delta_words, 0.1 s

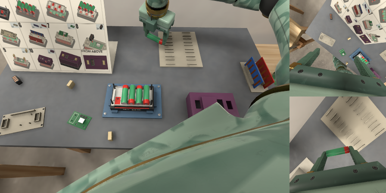R 43 381 469, 4 98 21, 85 7 -52, 69. L -360 154 231, 0 100 0, 88 0 48, 110. Base. Head -29 62. Camera 473, 0 88 47, 100 0 0

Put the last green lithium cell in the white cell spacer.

R left 36 up 9 near 64 tipnear 2 cw 16 tipleft 2 close 10 L right 0 tipaway 0 B500500500
